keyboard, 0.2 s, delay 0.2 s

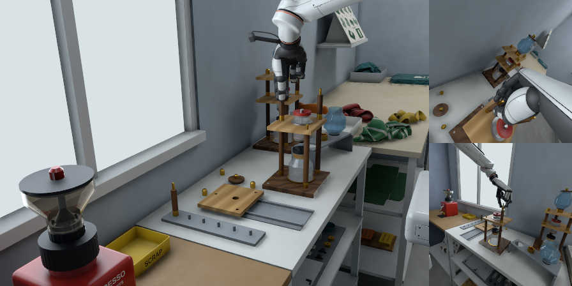R 215 284 1345, 0 100 0, 15 0 99, 7, tips 22 52 176, 33 82 178, 9 79 177, -15 61 79, -31 60 72. Base. Camera 593, -1 31 95, 100 5 0

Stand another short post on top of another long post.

> r1 z2 thumb 0 -7 2 index 1 5 1 middle 1 4 1
